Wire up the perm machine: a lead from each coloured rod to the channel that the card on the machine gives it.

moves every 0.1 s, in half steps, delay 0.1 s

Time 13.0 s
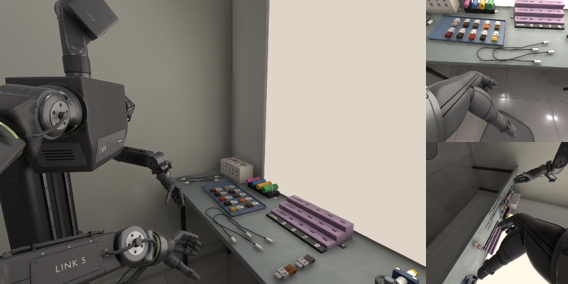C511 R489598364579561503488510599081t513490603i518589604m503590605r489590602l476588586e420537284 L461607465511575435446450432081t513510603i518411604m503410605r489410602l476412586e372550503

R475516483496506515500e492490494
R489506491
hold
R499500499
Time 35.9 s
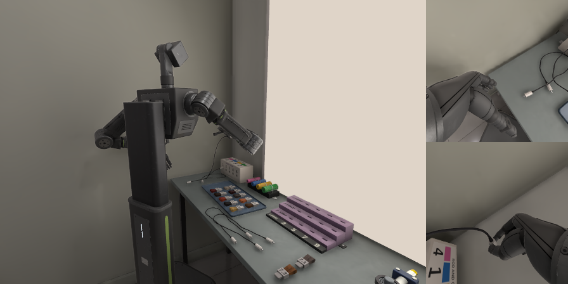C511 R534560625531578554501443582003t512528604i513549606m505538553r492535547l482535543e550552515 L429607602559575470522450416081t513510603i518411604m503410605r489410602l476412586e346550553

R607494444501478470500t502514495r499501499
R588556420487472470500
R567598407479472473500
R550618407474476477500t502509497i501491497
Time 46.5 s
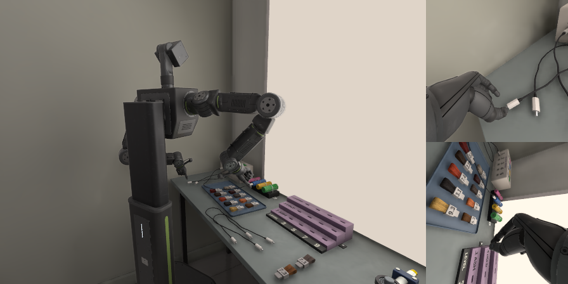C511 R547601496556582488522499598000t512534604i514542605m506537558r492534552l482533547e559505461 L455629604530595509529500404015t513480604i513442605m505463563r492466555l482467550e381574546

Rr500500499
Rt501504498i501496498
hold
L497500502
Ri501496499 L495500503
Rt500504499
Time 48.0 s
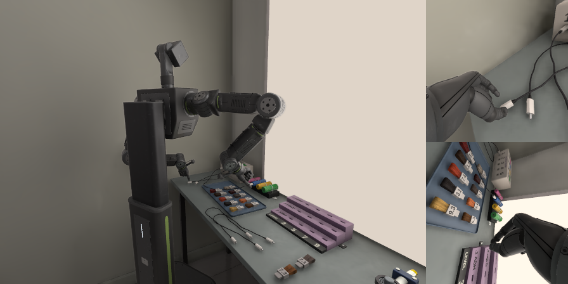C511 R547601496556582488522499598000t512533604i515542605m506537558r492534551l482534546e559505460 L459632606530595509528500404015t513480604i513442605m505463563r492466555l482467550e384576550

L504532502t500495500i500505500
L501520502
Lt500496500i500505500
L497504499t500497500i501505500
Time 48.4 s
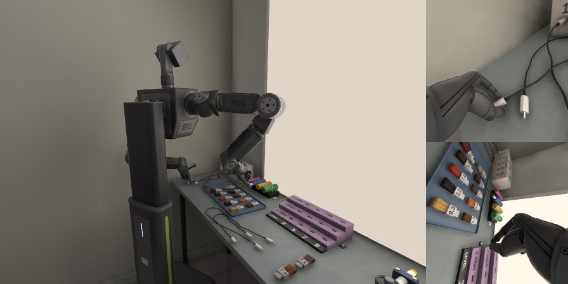C511 R547601496556582488522499598000t512533604i515543605m506537558r492534551l482534546e559505460 L461638607529595509527501404010t513477604i513445605m505463563r492466555l482467550e387577553

Lt500497500i501505500
L498502501t500497500i501505500
L497498507500510500500t499496500i500505500
L496494512499524503500t500499499i500502499
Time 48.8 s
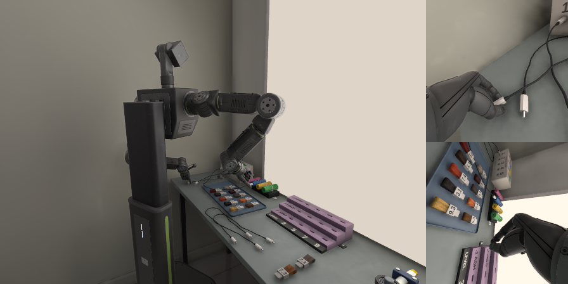C511 R547601496556582488522499598000t512533604i515543605m506537558r492534551l482534546e559505460 L461639606529595509527501404005t513475604i514450606m505463563r492466555l482467550e387577553

L496490519500546510500t500495499i500504498m500500498r500500498l501500499
L500488524499562520500m500500497l501500498
L504488527500570532500t500494499i500505499r500500497e473486594
L508490526504568541500i501505499m500500497l500500498e491488596
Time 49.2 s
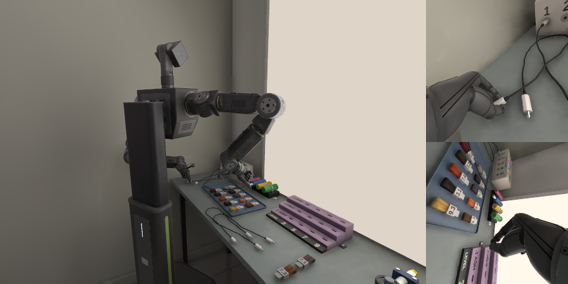C511 R546601496556582488522499598000t512533604i515543605m506537558r492534551l482534546e559505460 L461637609526597502505501400004t513475604i513451605m505463561r492466554l482467549e382576560

L510492522508564548500l500500498
L512496518515562553500m500500498r500499498
L513498515520558557500
L514500510525554558500
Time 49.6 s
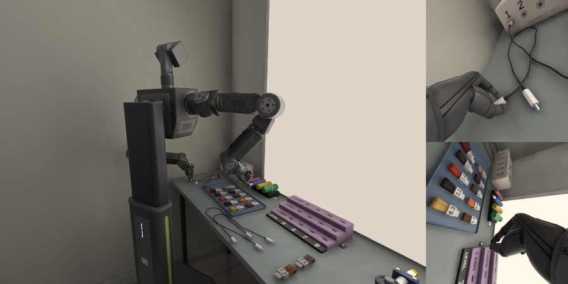C511 R547601496556582488522499598000t512533604i515543605m506537558r492534551l482534546e559505460 L462636613500600502467501406004t513474604i514451606m505463558r492466552l482467547e382574574

L516502509532548558500
L515506504537546554500e550512499
L512508504540540550500e547516473
L510510500537534543500e540518456
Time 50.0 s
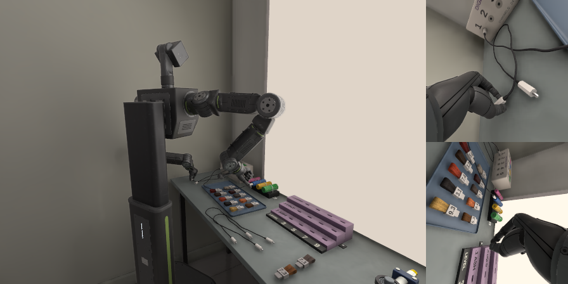C511 R547601496556582488522499598000t512533604i515543605m506537558r492534551l482534546e559505460 L464637615470592523440500420004t513474604i514451606m505463558r492465551l482467546e390575580

L506514498528524530500e529514458
L503516498517516518500e520510469
L500512500
hold
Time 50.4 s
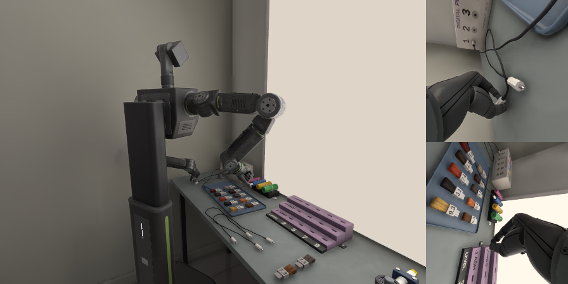C511 R547601496556582488522499598000t512533604i515543605m506537558r492534551l482534546e559505460 L465638616458579545427500431004t513474604i514451606m505463558r492465551l482467546e396578573

hold
hold
Rt501503499 Lt501491497i501509497m500500499l500499499
L497500499t502487496i502512496m500500498r500499498l500499498
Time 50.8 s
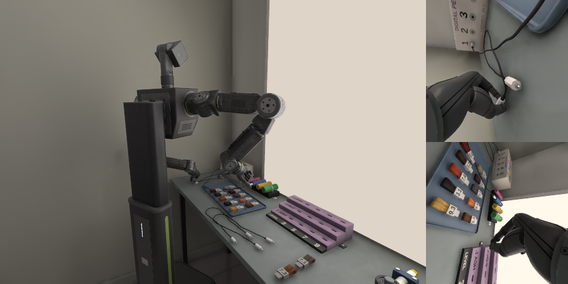C511 R547601496556582488522499598000t512533604i515543605m506537558r492534551l482534546e559505460 L465639616457578546426500432004t513474605i513452605m505463558r492465551l482467546e396578572

L500488500t502486496i503513495m500500497e500502486
L504470499500502500500i503514495r500500498l500499498e497502478
L522444497496520501500t501488497i502512496m500500498r500499498e487500492
L540428492491540501500t500493498i499508497m500499498e479494519
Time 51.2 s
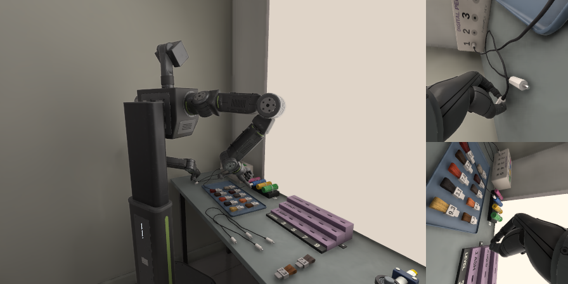C511 R547601496556582488522499598000t512533604i515542605m506537558r492534551l482534546e559505460 L466636616458578546426499433003t513473604i516452606m505463555r492465549l482466544e396578571

L559426491488560504500t501494498i499507497m500499499
L570436488486572505500t501492498i500508497
L577450488487578506500t501490497i501509497
L581460488488582508500t501489497i501511497
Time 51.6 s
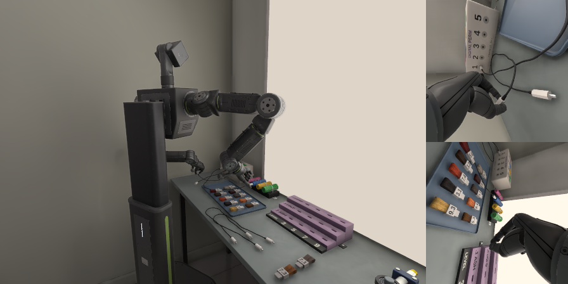C511 R546601496556582488522499598000t512533604i515542605m506537558r492534551l482534546e559505460 L477625615473580553408494462004t513474604i513452605m505462554r492464548l482465544e393577576

L584470488490582507500t501488497i502512496m500500499l500500499
L585476490491582508500t501487496i502514495
L584484491491582511500t502486495i503514494
L585490493492582513500r499500499
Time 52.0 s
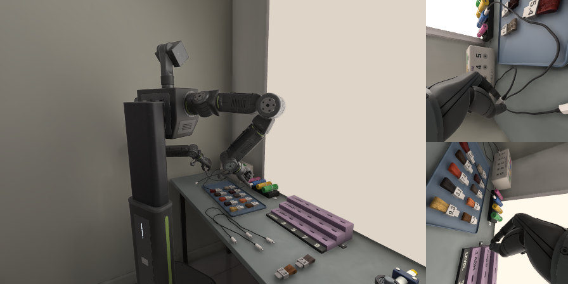C511 R547601496556582488522499598000t512533604i515542605m506537558r492534551l482534546e559505460 L492620613495582557401487509004t513473604i513452606m505462553r492464548l482465543e397573590

L583496494491580516500
L584500495492578517500t501486496
L583506497495576521500
L582512499496572522500
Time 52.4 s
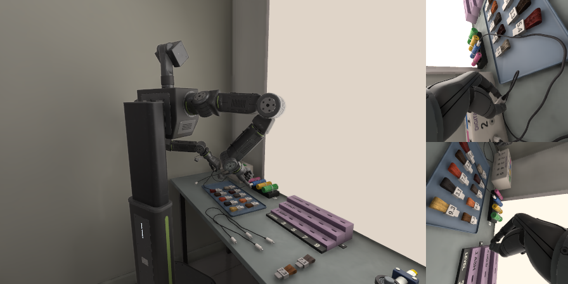C511 R547601496556582488522499598000t512533604i515542605m506537558r492534551l482534546e559505460 L507619611512585552418479553003t513473604i515452606m505462553r491464547l481465543e409565604

L576518501499566523500
L567522502499556520500e616448510
L554524504500544514500t503486496
L539524504501532509500
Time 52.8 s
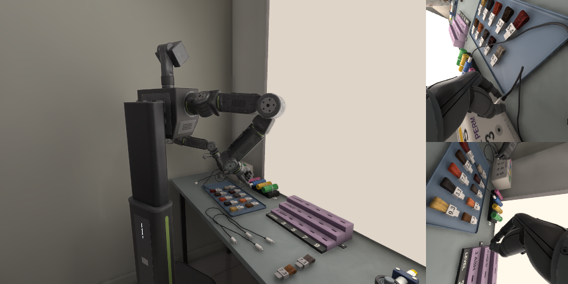C511 R547601496556582488522499598000t512533604i515542605m506537558r492534551l482534546e559505460 L521623611519587545446471579003t512473604i515452606m505462553r491464547l481465543e429556610

L525522505
L514518503
L507512503500502500500t504488496i500512495
Lt504492498i499508498
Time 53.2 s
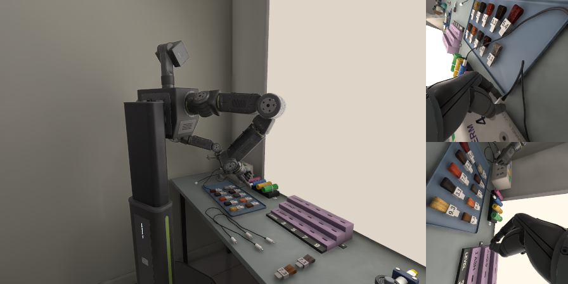C511 R547601496556582488522499598000t512533604i515542605m506537558r492534551l482534546e559505460 L525627612522587543456469584003t513473605i515452606m505462553r491464547l481465543e439553608

Lt503494498i499506498m500500501r500500501l501500501
Lm500500502
Lr500501502l501500502
Lt500493498
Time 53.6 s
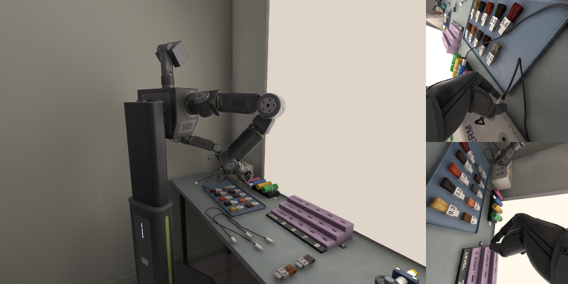C511 R547601496556582488522499598000t512533604i515542605m506537558r492534551l482534546e559505460 L526628612522588543456469584004t515474605i513452606m506462554r491464548l482465543e440554607

hold
hold
L497496499
hold
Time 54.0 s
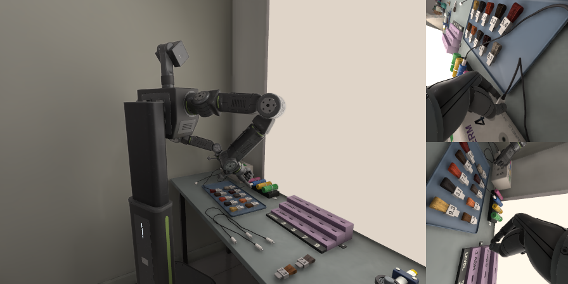C511 R547601496556582488522499598000t512533604i515542605m506537558r492534551l482534546e559505460 L526628612522587543456469584004t514474604i513452606m506462555r491465549l482465545e440554607

hold
hold
hold
L508502504498508504500
L517504508497514507500
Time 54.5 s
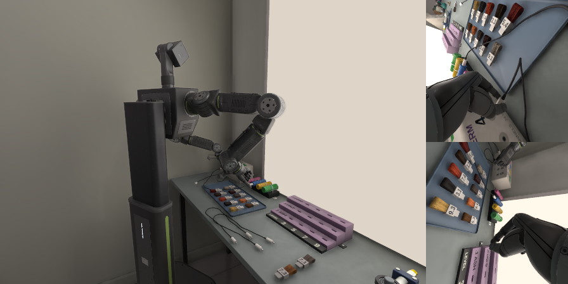C511 R547601496556582488522499598000t512533604i515542605m506537558r492534551l482534546e559505460 L526627612522588543456469584004t514474604i513452606m506462555r491465549l482465545e440553607

L523504509496514508500
L523502509497510507500
L517500508e545480481
L512498506e534480486
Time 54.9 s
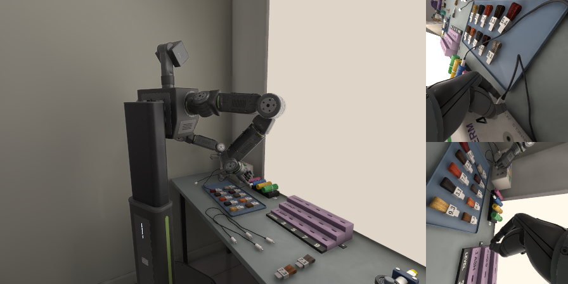C511 R547601496556582488522499598000t512533604i515542605m506537558r492534551l482534546e559505460 L530628614521589540464469588004t514474604i513452606m506462555r491465549l482465545e448551603

L509498506500504500500t499493499i501507498m500501501e530482487
L507498507501508497500
L503498505508510487500
Ri501497499 L499500503515512475500
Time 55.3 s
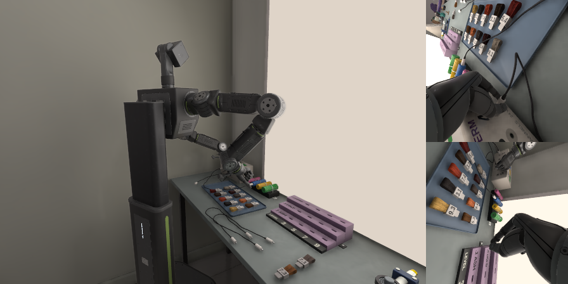C511 R546601496556582488522499598000t512533604i515542605m506537558r492534551l482534546e559505460 L532628615522589539467469589004t514474605i513452606m506463555r491465549l482465545e454548601

L496500501518512466500t498492497i501509497
L494500499517512461500t498491497i502510497m500499499r500500499l500500499
L493500497519512460500t498489497i502512496m500499498r500499499
L493500497519512460500t498488496i502513495r500499498
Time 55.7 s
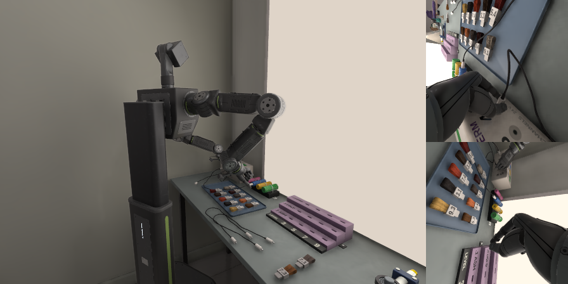C511 R546601496556582488522499598000t513533604i515542605m506537558r492534551l482534546e559505460 L532629615540579545467467588003t515473605i514452606m506463555r491465549l482465544e445552605

L493500497519512460500t499487496i502514495l500500499
L496500498518510463500t499486495i503514494m500500499
L498500501513508474500
L504498502i502514494
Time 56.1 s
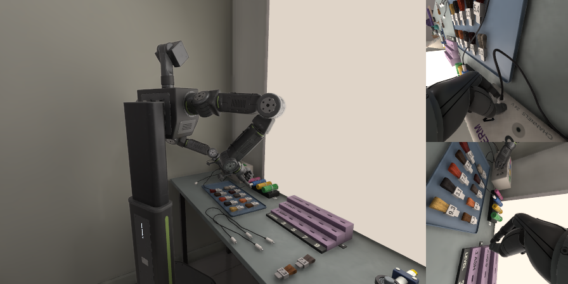C511 R547601496556582488522499598000t513533604i515542605m506537558r492534551l482534546e559505460 L532629615559564550465465587003t514473605i515452606m506462553r491464547l481465543e435557607

L504498502503502493500
hold
L503496501
hold
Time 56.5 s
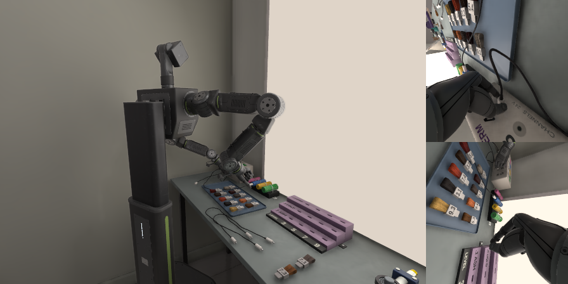C511 R546601496556582488522499598000t513533604i515542605m506537558r492534551l482534546e559505460 L532629615562560550465464586003t515473604i514452605m506462553r491464547l481465543e434558606

hold
L506496505500500500500t498480492i503519491
L512496506t499476490i504523489
L516496509498502501500
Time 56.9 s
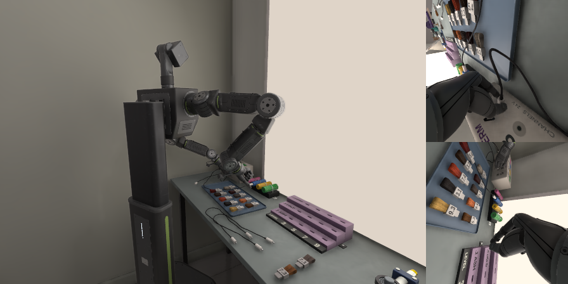C511 R546601496556582488522499598000t513533604i515542605m506537558r492534551l482534546e559505460 L532629616562560550465464586003t515473604i514453605m506462553r491464547l481465543e434558606

L517496510i504524488
L514494510500502500500
L510496508
hold
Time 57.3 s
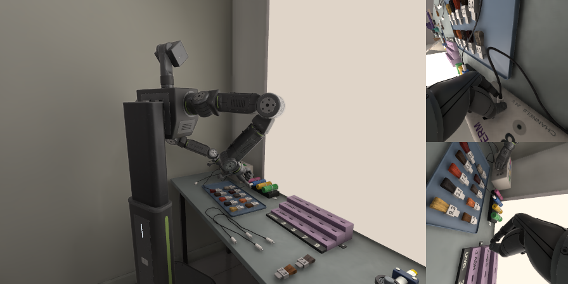C511 R546601496556582488522499598000t513533604i515542605m506537558r492534551l482534546e559505460 L534629616562561549466464587002t516472604i514452605m506462553r491464547l481465543e436557605

L509496506
hold
Lt497478491
L505496504t496481493i504522490
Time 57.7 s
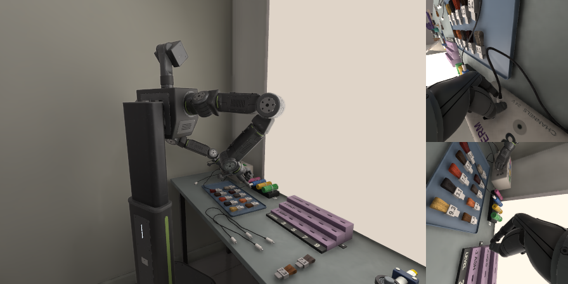C511 R546601496556582488522499598000t513533604i515542605m506537558r492534551l482534546e559505460 L534629616562561549466464587002t516471604i514452605m506462553r491464547l481465543e437557605

L500496500501498497500t495483494i503520491
L495496496t495484494i503518492
L491496494502496499500t496485495
L490496492t496485495i502517493
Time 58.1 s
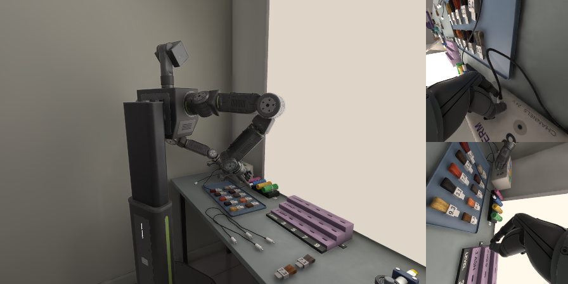C511 R547601496556582488522499598000t513533604i515542605m506537558r492534551l482534546e559505460 L533629616562561550465464587003t514472604i515452606m506462553r491464547l481465543e436557606

L491496494500498500500t497486495i502516493
Li501515494
Li500514494
hold
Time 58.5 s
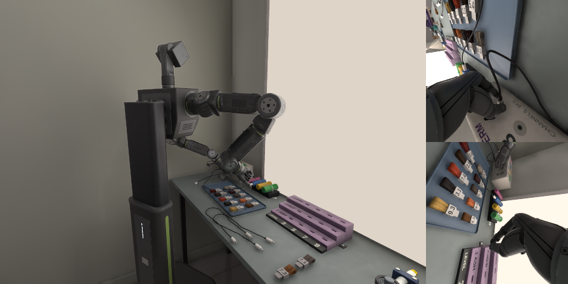C511 R547601496556582488522499598000t513533604i515542605m506537558r492534551l482534546e559505460 L533629616561561551464464586003t512473604i513452605m506462553r491464547l481465543e434558607

Lt499486495
Lt499489497i502511496
L496496498t500496499i501504499
L499496498t500501500i500499500
Lt500501500i500499500
Lt500502500i500498500
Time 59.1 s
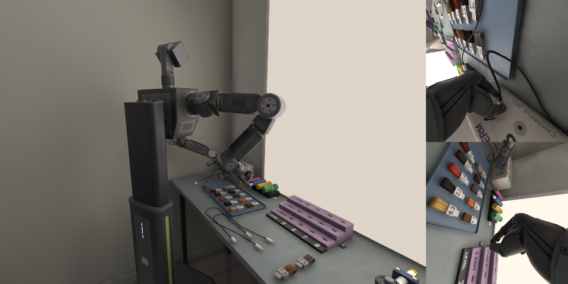C511 R547601496556582488522499598000t513533604i515542605m506537558r492534551l482534546e559505460 L533628615561561551464464586005t513474605i513451606m506462553r491464547l481465543e434557607

L496496498t500502500i500498500
L492494496t500505500i499493500m500500501r500501501l500500501
L488486489t500505500i499493500m500500503r500501504l500501503
L481478479498500501500t500502500m500501504r500501503
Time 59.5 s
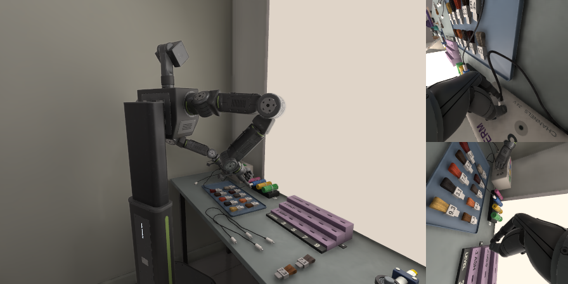C511 R547601496556582488522499598000t513533604i515542605m506537558r492534551l482534546e559505460 L533628615561561551464464586009t512477605i513448606m506462553r491464547l481465543e434557607

L469456458490506510500m500501506r500501505l501501504
L460440438480510521500r500501504
L464432430471516535500m500499503r500501504l500500502
L474438430464522547500m500500502r500500502l500500501
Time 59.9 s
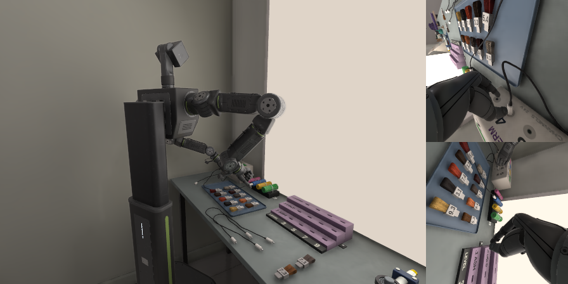C511 R547601496556582488522499598000t513533604i515542605m506537558r492534551l482534546e559505460 L528622609559566546468467589014t512480605i513443606m506464559r491466553l482467547e428557610

L487452436463524555500r500500502l500500501
L495462440464526557500m499500502r500500501
L500472444468524556500l501500501
L501478448474520550500
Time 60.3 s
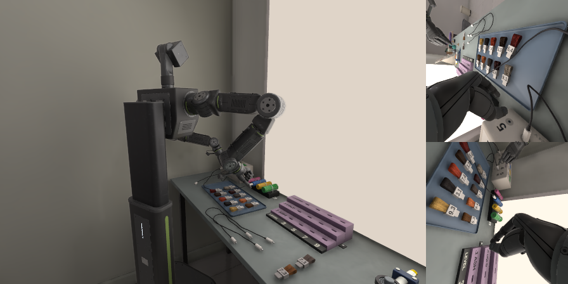C511 R547601496556582488522499598000t513533604i515542605m506537558r492534551l482534546e559505460 L525615598541588525487479597014t512479605i513442606m506464561r491466555l482467549e435551613

L499484457480516538500m500500501
L496490466487510526500l500501501
hold
hold
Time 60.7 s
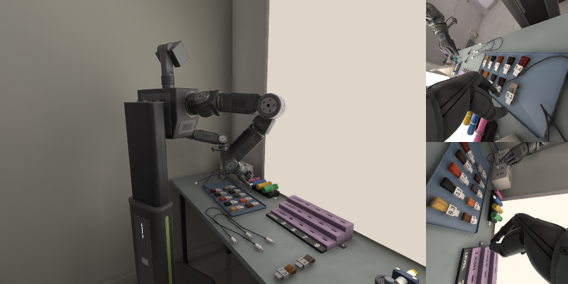C511 R547601496556582488522499598000t513533604i515542605m506537558r492534551l482534546e559505460 L525612590520597509501490600014t512479605i513442606m505463562r492466555l482467549e448547608

hold
hold
hold
B500501496
B501502484
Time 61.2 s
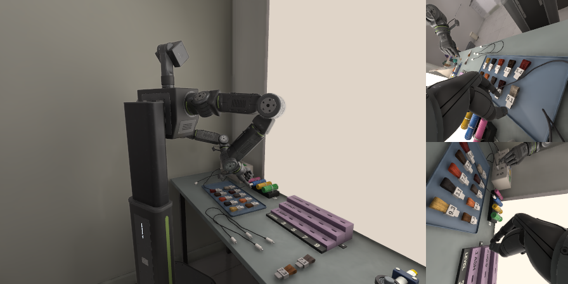C511 R547601496556582488522499598000t513533604i515542605m506537558r492534551l482534546e559505460 L524612589518598508502491600014t512479605i513442606m505463562r492466555l482468550e449547607

L496498498 B503504467
B504507451
B505509439
B505509432
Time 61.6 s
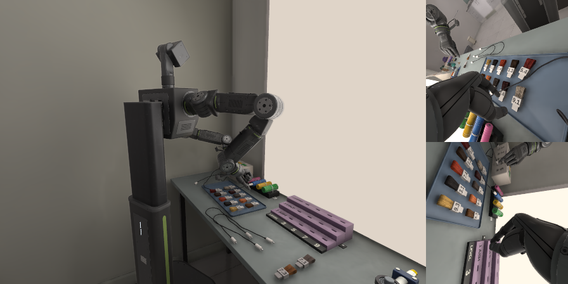C511 R544601489555582483530499595000t513533604i515542605m506537558r492534551l482534546e553505452 L529612583518598507511491599014t512479605i513442606m505463562r492466555l482468550e456547608

B505509431
B505508436
B504507446
B503505459
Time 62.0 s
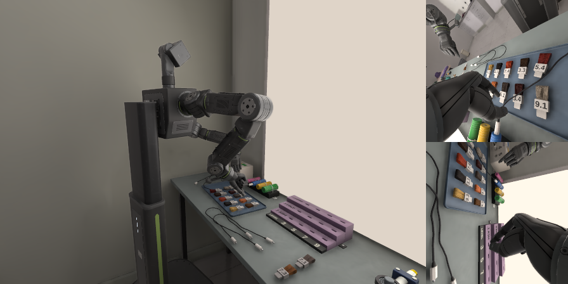C511 R535601473551582473548499588000t513533604i515542605m506537558r492534551l482534546e537505435 L539612568519598503530491595014t512479605i513442606m505463562r492466555l482468550e472547607

B502504476
hold
hold
hold
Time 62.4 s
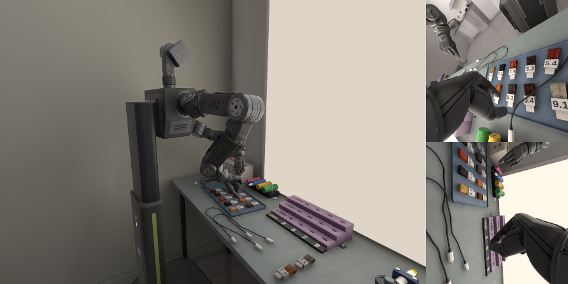C511 R530601468548582469555499584000t513533604i515542605m506537558r492534551l482534546e529505430 L542612562519598501537491592014t512479605i513442606m505463562r492466555l482468550e478547606

hold
L511492505500508500500i500499500
L522484510500518500500t500501500e536466474
L522476525497538500500e551448465
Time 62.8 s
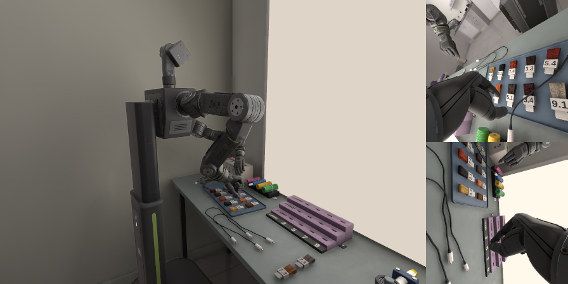C511 R531601468548582469555499584000t513533604i515542605m506537558r492534551l482534546e530505430 L542612562519598501538491592014t512479605i513442606m505463562r492466555l482468550e478546605

L510474538497554500500e553442466
L488478548497566500500e542444478
L465484551499570502500e533442498
L441492556498572503500e522438520
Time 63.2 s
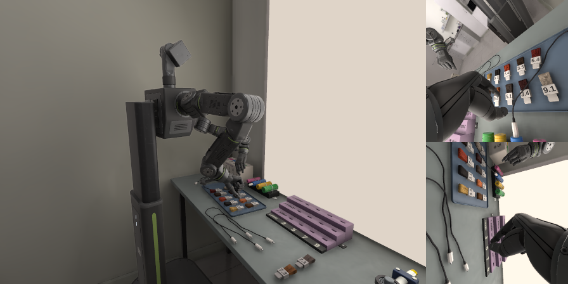C511 R531601468548582469555499584000t513533604i515542605m506537558r492534551l482534546e530505430 L545609567518598495561493579015t512480605i513441606m505463562r492466555l482468550e486538601

L422500563498574503500e510440538
L404508567498574506500e496450551
L391514565498576506500e486462559
L380522563500574507500e473472564
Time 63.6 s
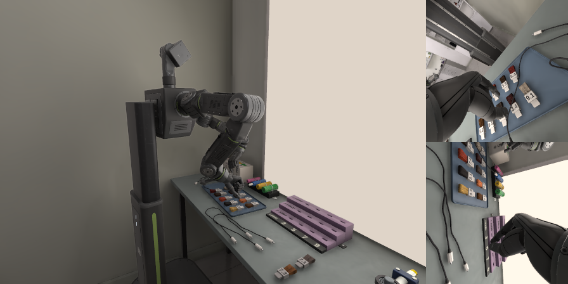C511 R531601468548582469555499584000t513533604i515542605m506537558r492534551l482534546e530505430 L534608577514598487589494546015t512480605i513441606m505463562r492466555l482468550e488528607

L372526562501572506500e469478566
L367532558501566506500e466482562
L362536558501562506500e464486558
L360542554501558506500e465492551
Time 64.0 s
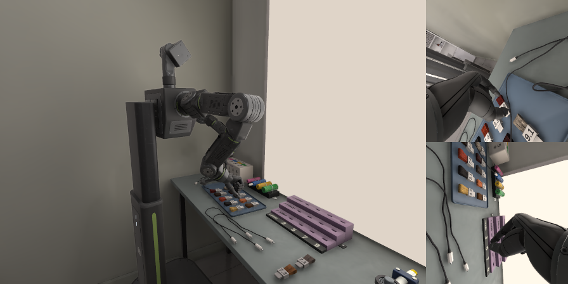C511 R531601468548582469555499584000t513533604i515542605m506537558r492534551l482534546e530505430 L514612587504598483600496506015t512480605i513441606m505463562r492466555l482468550e483523618

L358546550499552504500e458502549
L361550545499544504500e452516547
L369552538500536503500e447528544
L387548529500526503500
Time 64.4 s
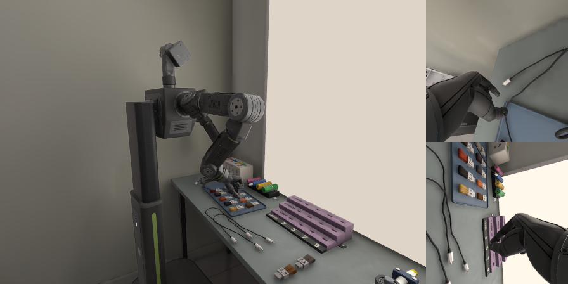C511 R531601468548582469555499584000t513533604i515542605m506537558r492534551l482534546e530505430 L491620596497598483597499475015t512480605i513441606m505463562r492466555l482468550e476522627

L409542522502518501500
L435530516
L457520509500504500500
L475510504
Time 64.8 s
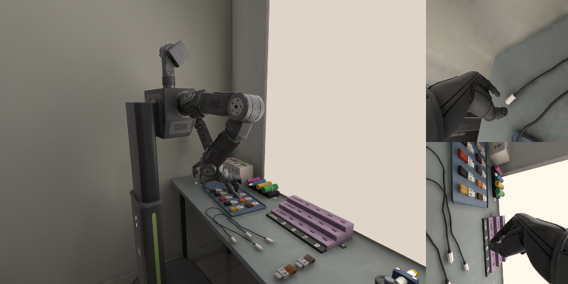C511 R530601468548582469555499584000t513533604i515542605m506537558r492534551l482534546e530505430 L474627601494599484593500463015t512480605i513441606m505463562r492466555l482468550e470527632

hold
hold
hold
hold
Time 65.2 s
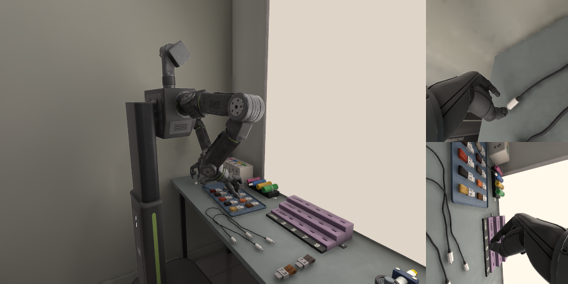C511 R531601468548582469555499584000t513533604i515542605m506537558r492534551l482534546e530505430 L471629601494598484593500462015t512480605i513441606m505463562r492466555l482468550e468527633

L501514506
L502530511500502500500
L502544511
L499548509t500496500i500505500
L499540504t500494500i500507500
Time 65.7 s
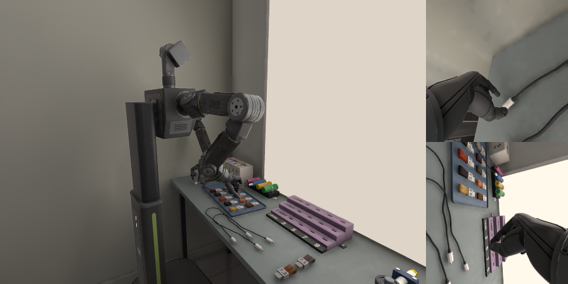C511 R531601468548582469555499584000t513533604i515542605m506537558r492534551l482534546e530505430 L472633602493598484592500462015t512480605i513441606m505463562r492466555l482468550e468530631

L498528503t500494500i500507500
L497514500t500495500i501508500
L497506500t500495500i501507500
Lt500495500i501508500
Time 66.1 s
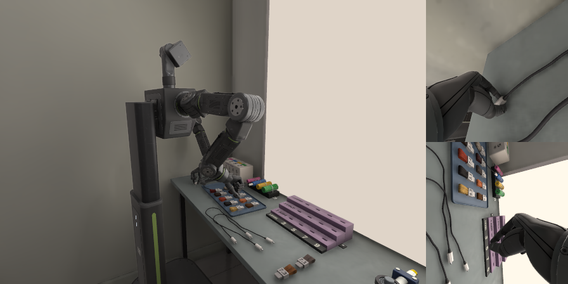C511 R531601468548582469555499584000t513533604i515542605m506537558r492534551l482534546e530505430 L472638603493598484592500461006t513474605i513448606m505463562r492466555l482468550e468535629

Lt500497499i501506498
L500504500t501493497i502510496m500500499r500500499l500499499
Lt501488496i502513495m500500497r500500497l501500498
Lt502486496i503514494
